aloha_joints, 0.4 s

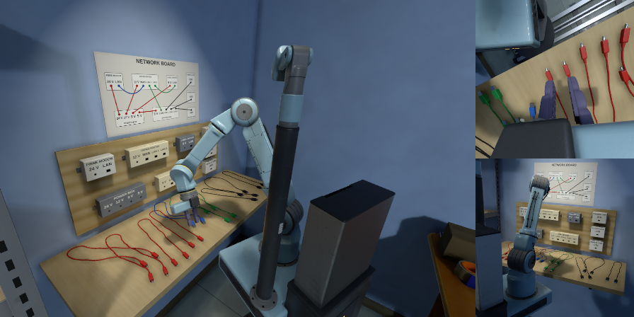R joints -20 25 32 123 -13 63 -156, 261 277 961, -41 -7 -91, -15 99 -1, 19. Torso joints 505. Base. Camera -395 556 1496, 76 -54 -36, -56 -83 6
[-0.350, 0.429, 0.564, 2.155, -0.224, 1.096, -2.727, 0.26, 0.505, 0.000, 0.000, 0.000]

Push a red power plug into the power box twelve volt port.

[-0.406, 0.556, 0.556, 2.143, -0.312, 1.020, -2.740, 0.26, 0.505, 0.000, 0.000, 0.000]
